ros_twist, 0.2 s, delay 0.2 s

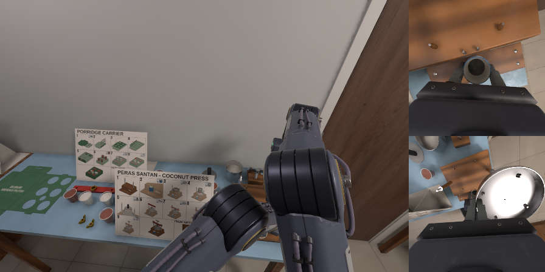R 526 -234 329, 0 0 -100, -21 -98 0, 3. L 455 -201 49, 34 -13 -93, -35 -94 0, 54. Base. Camera 60 7 803, 80 8 -59, 10 -100 0

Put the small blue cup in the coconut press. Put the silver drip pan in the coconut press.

right_twist: {linear: {x: 0.000, y: 0.000, z: 0.000}, angular: {x: 0.00, y: 0.00, z: 0.00}}
right_gripper: {position: 0.000}
left_twist: {linear: {x: -0.001, y: -0.001, z: 0.004}, angular: {x: 0.00, y: 0.00, z: 0.00}}
left_gripper: {position: 0.072}
cmd_vel: {linear: {x: 0.000, y: 0.000}, angular: {z: 0.00}}
